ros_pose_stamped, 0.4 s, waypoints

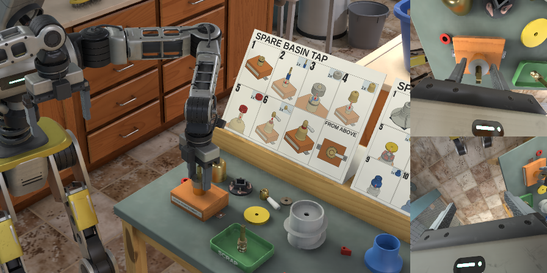R 341 -6 341, 0 0 -100, 0 100 0, 110. L 401 316 81, 0 0 -100, 100 3 0, 53. Base. Camera 1459 -408 1052, -69 48 -55, 57 82 0
right_pose: {position: {x: 0.3411, y: -0.0062, z: 0.3413}, orientation: {x: 0.000, y: 1.000, z: 0.001, w: 0.000}}
right_gripper: {position: 0.1100}
left_pose: {position: {x: 0.4005, y: 0.3162, z: 0.0807}, orientation: {x: 0.697, y: 0.717, z: 0.002, w: 0.001}}
left_gripper: {position: 0.0529}
base: {forward: 0.0000, left: 0.0000, turn_left: 0.000}

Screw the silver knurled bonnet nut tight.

right_pose: {position: {x: 0.3413, y: -0.0061, z: 0.3413}, orientation: {x: 0.000, y: 1.000, z: 0.001, w: 0.000}}
left_pose: {position: {x: 0.4003, y: 0.3163, z: 0.0805}, orientation: {x: 0.300, y: 0.954, z: 0.002, w: 0.000}}
base: {forward: -0.0003, left: 0.0000, turn_left: 0.000}
